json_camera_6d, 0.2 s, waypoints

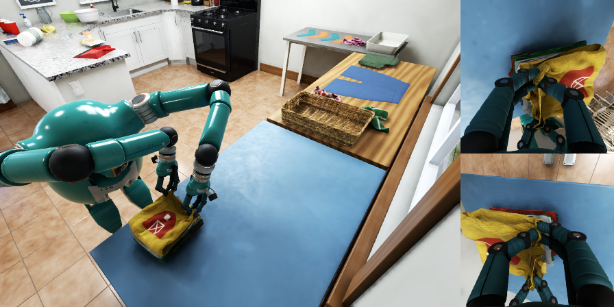R -247 151 892, -12 89 43, 53 -31 79, 0, tips 0 -6 143, 12 7 145, -12 8 145. L -137 206 818, -27 86 44, -68 15 -72, 0, tips 0 8 146, 12 -4 148, -12 -6 147. Base. Camera 1574, -3 -75 -66
{"right": {"position": [-0.247, 0.151, 0.892], "rotation": [-0.841, -0.325, 0.434, 0.528, -0.310, 0.791], "gripper": 0.000, "thumb": [0.000, -0.006, 0.143], "index": [0.012, 0.007, 0.145], "middle": [-0.012, 0.008, 0.145]}, "left": {"position": [-0.137, 0.206, 0.818], "rotation": [0.682, 0.491, -0.542, -0.680, 0.151, -0.718], "gripper": 0.000, "thumb": [0.000, 0.008, 0.146], "index": [0.012, -0.004, 0.148], "middle": [-0.012, -0.006, 0.147]}, "base": [0.000, 0.000, 0.000]}

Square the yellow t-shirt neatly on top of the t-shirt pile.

{"right": {"position": [-0.247, 0.154, 0.895], "rotation": [-0.846, -0.320, 0.427, 0.517, -0.289, 0.806], "gripper": 0.000, "thumb": [0.000, 0.011, 0.133], "index": [0.012, -0.007, 0.138], "middle": [-0.012, -0.008, 0.138]}, "left": {"position": [-0.137, 0.209, 0.821], "rotation": [0.682, 0.491, -0.542, -0.676, 0.140, -0.724], "gripper": 0.000, "thumb": [0.000, -0.020, 0.130], "index": [0.012, 0.019, 0.135], "middle": [-0.012, 0.014, 0.136]}, "base": [0.000, 0.000, 0.000]}
